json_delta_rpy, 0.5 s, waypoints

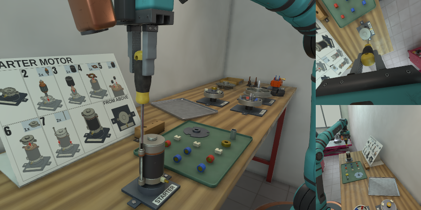R 559 459 287, 0 0 -100, -88 48 0, 30. Camera 387 825 339, 34 -90 -29, -93 -36 3

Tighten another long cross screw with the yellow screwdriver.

{"arm": {"position": {"x": 1.4, "y": -1.0, "z": -1.8}, "rotation": {"roll": -0.2, "pitch": 0.2, "yaw": -59.2}, "grip": 0.21}}
